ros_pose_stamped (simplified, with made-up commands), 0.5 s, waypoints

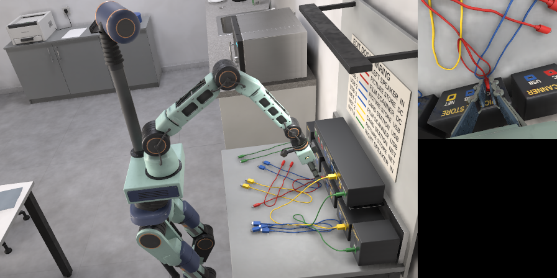R 658 47 52, 37 1 -93, -1 100 1, 11. Base. Camera 313 -1231 1160, -6 83 -55, 99 -2 -13
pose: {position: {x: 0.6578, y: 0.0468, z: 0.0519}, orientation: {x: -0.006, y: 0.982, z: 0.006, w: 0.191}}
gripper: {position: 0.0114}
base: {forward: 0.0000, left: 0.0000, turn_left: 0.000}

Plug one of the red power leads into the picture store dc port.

pose: {position: {x: 0.6707, y: 0.0469, z: 0.0517}, orientation: {x: -0.005, y: 0.980, z: 0.005, w: 0.198}}
gripper: {position: 0.0000}
base: {forward: -0.0001, left: 0.0000, turn_left: 0.000}
